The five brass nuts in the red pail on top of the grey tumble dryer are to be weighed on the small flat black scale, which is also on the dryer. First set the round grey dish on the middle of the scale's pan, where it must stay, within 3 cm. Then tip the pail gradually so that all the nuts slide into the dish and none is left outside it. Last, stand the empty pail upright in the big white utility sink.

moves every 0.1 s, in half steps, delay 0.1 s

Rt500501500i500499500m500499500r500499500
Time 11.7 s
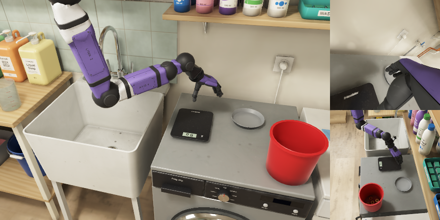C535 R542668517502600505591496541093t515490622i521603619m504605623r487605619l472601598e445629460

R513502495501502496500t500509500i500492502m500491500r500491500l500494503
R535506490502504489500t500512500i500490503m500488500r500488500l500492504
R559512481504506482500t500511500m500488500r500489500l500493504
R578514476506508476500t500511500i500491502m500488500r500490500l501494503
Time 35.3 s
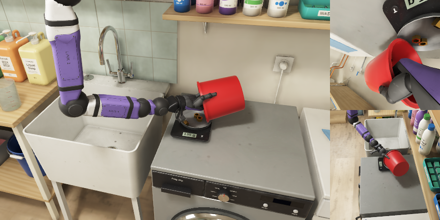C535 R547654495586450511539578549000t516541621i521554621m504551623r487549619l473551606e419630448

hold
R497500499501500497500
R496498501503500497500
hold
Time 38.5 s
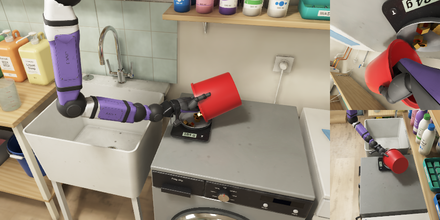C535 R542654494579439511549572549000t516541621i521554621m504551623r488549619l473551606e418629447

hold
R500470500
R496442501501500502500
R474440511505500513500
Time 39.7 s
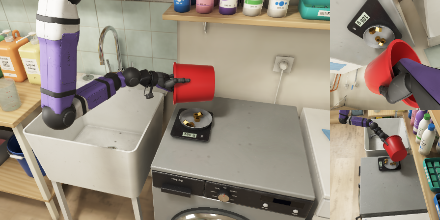C535 R518641502598482501513579559000t516541621i521554621m504551623r488549619l473551606e415625426

R439502524513504536500
R439506524513504536500
R437510525511506536500
R437512527511504536500
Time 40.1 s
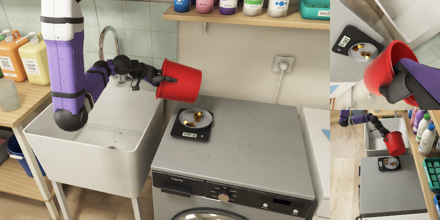C535 R504643507600509499494575566000t516541621i521554621m504551623r488549619l473551606e425626424

R437514527514504538500
R438516522516502537500
R441518524515500535500
R442522521515502535500
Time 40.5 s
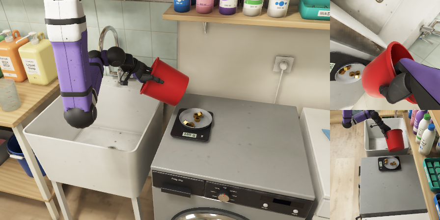C535 R490647512593536499476564573000t515541621i521554621m504551623r488550620l473551606e430628430

R439524524515502535500
R437526525513504536500
R434528524509504537500
R437528525507504536500
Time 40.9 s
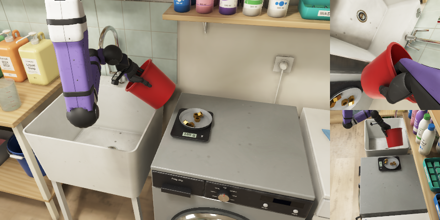C535 R476654516581559502462549579000t515541621i521555621m504551623r488550620l473551606e432628431

R442528523505504532500
R457522516504504524500
R470514511504502516500
R480508509504502511500e489490459
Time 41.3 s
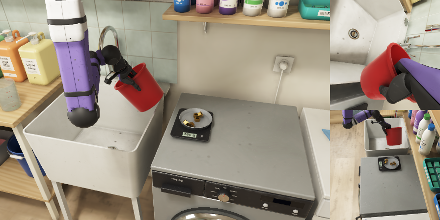C535 R465660520567574501456538581000t515541621i521555621m504551623r488550620l473551606e433628431

R481508507505500509500e483486453
R482506502505500509500e477486459
R481504507505500509500e475490471
R482504509505500507500e470492481
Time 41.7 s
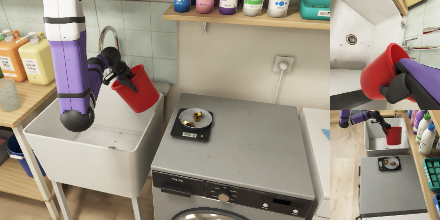C535 R461662521562579502454534582000t515541621i521555621m504551623r488550620l473551606e430626424

R481508507505500507500e467492486
R479510507505500509500e465494491
R475512507504500511500e466496500
R467516510505500513500
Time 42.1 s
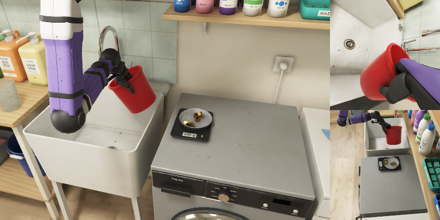C535 R457665523557582504453529583000t515541621i521555621m504551623r488550620l473551606e424625421

R460524512508502516500
R445538518511502524500
R430550523512502532500
R421558529511502536500
